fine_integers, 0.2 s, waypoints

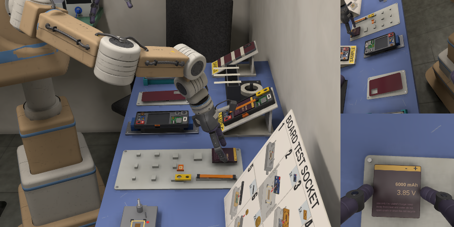R 449 -495 36, 33 -14 -93, -40 -92 0, 57, tips 0 -38 146, 0 36 146. L 297 65 301, -10 -74 -67, -83 43 -35, 126, tips 0 75 146, 0 -74 147. Base. Camera -22 -1456 800, 27 81 -51, 93 -35 -6
44920,-49485,3564,29576,-6238,5467,5729,0,-3772,14608,0,3616,14649,29690,6522,30148,11472,-22308,9177,12610,0,7457,14601,0,-7409,14653,0,0,0

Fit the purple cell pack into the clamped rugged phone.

44943,-49537,3263,29589,-6196,5471,5742,0,-3756,14625,0,3654,14653,29693,6535,30147,11466,-22308,9194,12610,0,7458,14600,0,-7410,14652,-6,-5,-3
